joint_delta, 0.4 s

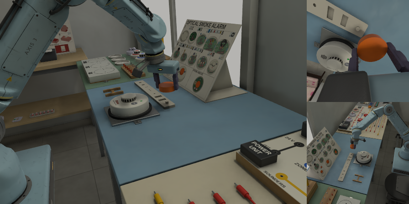R joints 6 37 37 96 -40 56 -16, 584 183 96, 11 10 -99, 65 -76 0, 58. Torso joints 441. Base. Camera 301 -621 384, 28 88 -38, 94 -34 -9

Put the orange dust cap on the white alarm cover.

R433406491629541439683495 B500500500
